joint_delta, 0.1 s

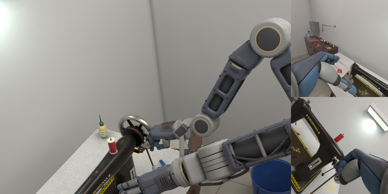R joints 30 37 38 127 0 -39 -24, 745 -77 207, 43 10 -90, 87 20 44, 0, tips 18 37 67, 15 39 104, 6 37 63, -9 34 56. L joints 1 -17 -8 143 56 -15 13, 595 213 415, 74 -30 -60, -39 -92 -2, 81, tips 13 10 103, 18 -89 104, 3 -89 105, -11 -90 102. Torso joints 539. Camera 160 761 1149, 46 -67 -58, -86 -50 -12

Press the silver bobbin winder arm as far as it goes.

R496501498481502516499500t499499500i499500500m500500500r500500500
